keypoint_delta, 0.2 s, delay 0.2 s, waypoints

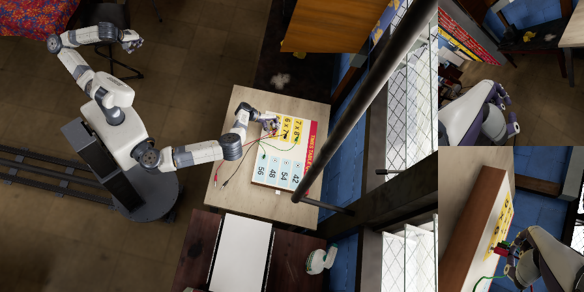R 349 1591 770, 53 46 -71, 80 0 60, 0, tips 18 37 106, 20 54 108, 7 45 63, -10 43 56, -22 42 51. L -388 1390 1135, 0 100 0, -71 0 -70, 7, tips 17 -31 106, 18 -63 108, 6 -43 74, -10 -41 66, -22 -39 60. Base. Camera 1682, 3 92 40, 100 -3 0

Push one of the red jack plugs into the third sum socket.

R500506501500498498500498498t501507496i501493496m500500500r500500501l501499501 L502501501498499496504499502t500500500i500500500m500500499l500500500 B500500500
